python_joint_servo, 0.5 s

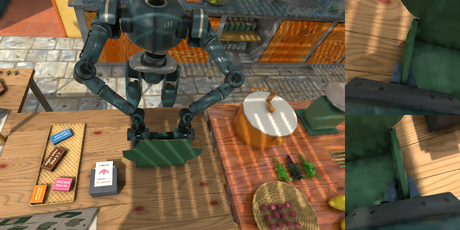R joints 75 14 -115 79 54 -53 81, 522 -41 28, 38 4 -92, 9 -100 -1, 26. L joints 61 40 -99 94 33 -58 81, 510 196 24, 47 4 -88, 8 -100 0, 9. Torso joints 487. Base. Camera 991 22 1023, -57 10 -81, 0 99 12
right.servo_j([1.313, 0.244, -2.013, 1.382, 0.941, -0.918, 1.412])
right.gripper.move(0.026)
left.servo_j([1.069, 0.703, -1.724, 1.642, 0.583, -1.006, 1.412])
left.gripper.move(0.009)
torso.move(0.487)
base.move(0.000, 0.000, 0.000)

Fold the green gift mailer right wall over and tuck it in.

right.servo_j([1.341, 0.234, -2.043, 1.388, 0.957, -0.936, 1.421])
right.gripper.move(0.008)
left.servo_j([1.066, 0.703, -1.726, 1.642, 0.571, -1.006, 1.417])
left.gripper.move(0.000)
torso.move(0.486)
